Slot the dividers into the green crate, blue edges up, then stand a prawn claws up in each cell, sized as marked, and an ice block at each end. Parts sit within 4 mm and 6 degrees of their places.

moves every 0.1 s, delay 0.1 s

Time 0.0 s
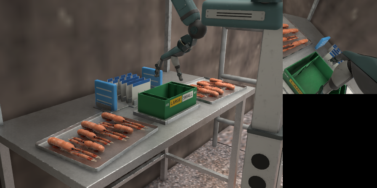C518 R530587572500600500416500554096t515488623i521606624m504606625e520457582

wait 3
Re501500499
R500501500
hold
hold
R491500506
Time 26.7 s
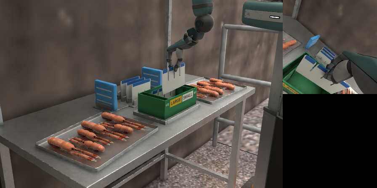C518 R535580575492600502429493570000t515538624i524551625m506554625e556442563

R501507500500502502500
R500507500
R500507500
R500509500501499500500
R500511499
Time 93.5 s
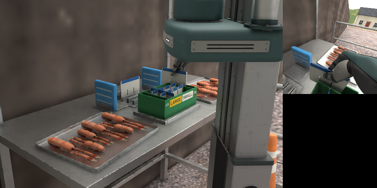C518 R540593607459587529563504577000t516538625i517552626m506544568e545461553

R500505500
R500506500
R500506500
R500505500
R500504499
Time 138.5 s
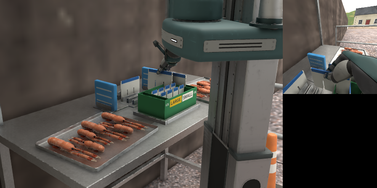C518 R523589606447573543563500577000t515539625i516552626m506544568e534463556

R499471500
R499470498
R500471494
R501481479498501502500
R502492462497502503500
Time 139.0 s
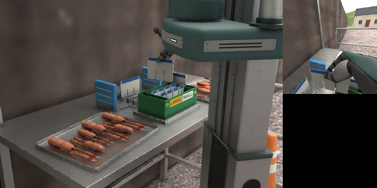C518 R523574604447573543564500577000t515539625i516552626m506544568e535449549

R503498454497503503500
R503499453496503503500
R503500454496503503500
R502501458497503503500
R501506469497502502500
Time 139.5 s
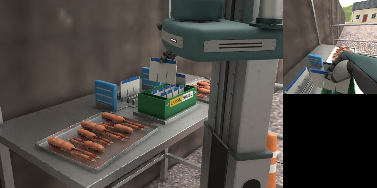C518 R525572580445573541567509573000t515539625i516552626m506544568e535447547

R500510482498501501500
R500508492
hold
hold
hold
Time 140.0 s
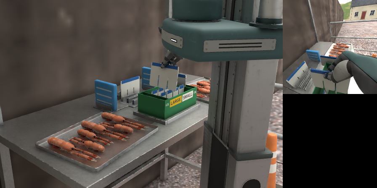C518 R525575573445573540568512572000t515539625i516552626m506544568e535450550

R498505498498501501500
R497509496497501502500
R498510497498501502500
R499510499
R500510500
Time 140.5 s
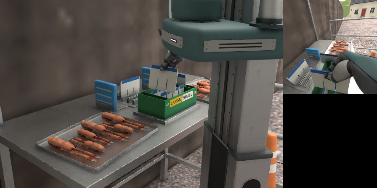C518 R524579571444573539569516571000t515539625i516552626m506544568e534454552

R500510500
R500512500
R500515500
R500518500
R501518500
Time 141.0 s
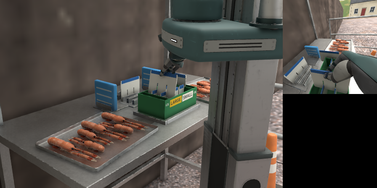C518 R524586571443573539569516571000t515539625i516552626m506544568e534462555

R501515500
R500511500
R499509499
R499508498
R498508497499500500500
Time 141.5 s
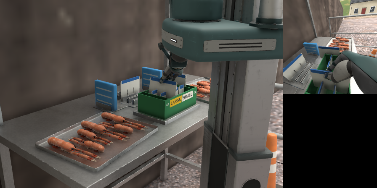C518 R524593571443573539569516571000t515539625i516552626m506544568e534469558

R498507497
R498504498500500500500
hold
R500500500
hold
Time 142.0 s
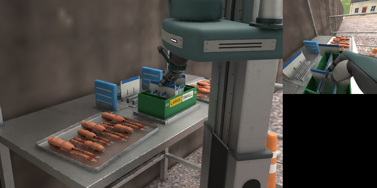C518 R523595570443573538568516571000t515539625i516552626m506544568e533472558

R500501500
R500508500
R499516500
R499518500
R500516500
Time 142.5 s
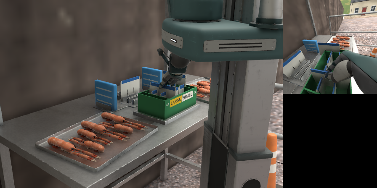C518 R523600570443573538568516571000t515539625i516552626m506544568e533478560

R500512499
R500508499
R499507500
R498505501
hold
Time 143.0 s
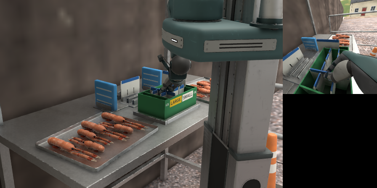C518 R524604570443573539569516571000t516538625i517552626m507544567e534482560

hold
R500500500500500500500
hold
hold
hold
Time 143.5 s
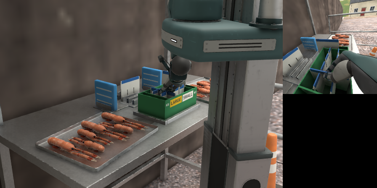C518 R524604570444573539569516571000t516537625i517551626m507544567e534482560

R500500500500500500500
hold
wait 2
Ri500496499
Rt499504499i500498499
Rt500499500i500501500
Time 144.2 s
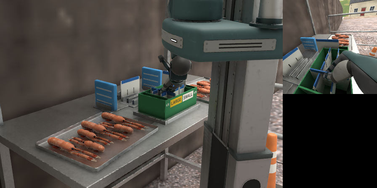C518 R525604570444573539569516570000t516537625i517551625m507544567e534482560

Rt500498500i500503500
Rt500496500i499507501
Rt500494499i498515501m500500502
Rt499494499i497518500m500500503
Rt499499499i499508499m500500503
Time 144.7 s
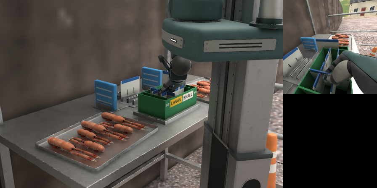C518 R525604570444573539569516570005t516531625i516558627m507544568e534482560

Rt499503500i500500499m500500503
R498493501t499501500i500500499m499500503
R496481501499499500500i500501500m499500504
R498471507500499500500t500499500i500501500
R504466515501500499500
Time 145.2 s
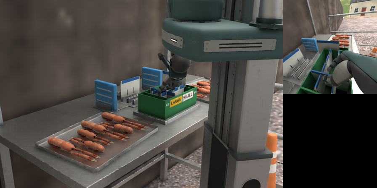C518 R524599571443573538569516571008t515531624i515564625m506544574e534473559

R511467526502501498500
R516470536503502497500
R517477541504502496500
R518483542504501496500
R519490541504501496500
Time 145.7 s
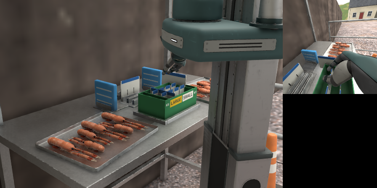C518 R531584588448574543571509570008t515530625i515564625m506544575e540456553

R519497541504501496500
R517500536503501496500
R514501528502501497500
R509501517
R504500507501500499500
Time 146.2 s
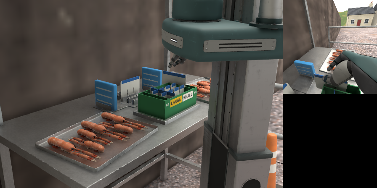C518 R539582607453574548572501569008t515530625i515564625m506544575e544457553

hold
hold
R501501499
R501508498
R500514498499499499500
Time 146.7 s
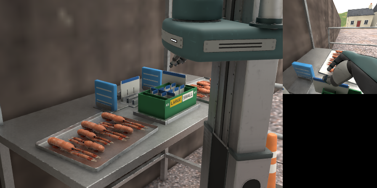C518 R540583607454574548572500569008t515530625i515564625m506544575e545459554

R499516499
R500515499
R500513499
R500511499
R500510499
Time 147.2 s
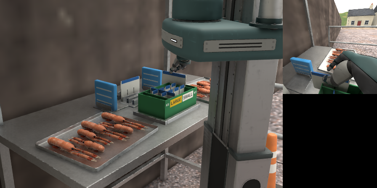C518 R539591607454575547571500570008t515530625i515564625m506544575e545466557

R500509500
hold
hold
R501500500
Rt500506500i500496500
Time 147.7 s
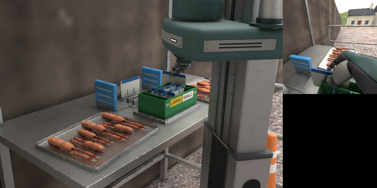C518 R540594607454575547572500570008t515530625i515564625m506544575e545468557

hold
Ri500495500
Rt500505500i500495500
Rt500505500i500495500
Rt500505500i501495500
